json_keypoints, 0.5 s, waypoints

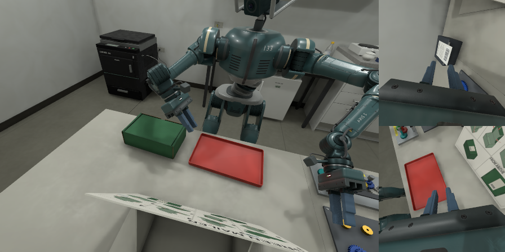R 526 -156 993, 14 63 -76, 98 -21 0, 20. L 693 298 948, 89 6 -44, -44 -2 -90, 30. Base. Camera 995 -46 1387, -75 -19 -63, -29 96 6
{"right": {"points": [510.2, -232.2, 1084.8, 506.8, -152.0, 993.4, 546.1, -160.3, 993.5]}, "left": {"points": [585.3, 290.9, 1000.7, 681.6, 297.2, 925.1, 703.8, 298.0, 969.9]}, "base": [0.0, 0.0, 0.000]}

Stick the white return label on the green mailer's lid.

{"right": {"points": [509.8, -233.1, 1084.9, 506.5, -152.6, 993.8, 545.9, -160.8, 993.9]}, "left": {"points": [620.5, 298.1, 955.9, 720.4, 300.2, 885.0, 740.4, 300.4, 930.9]}, "base": [-0.8, -0.6, 0.000]}
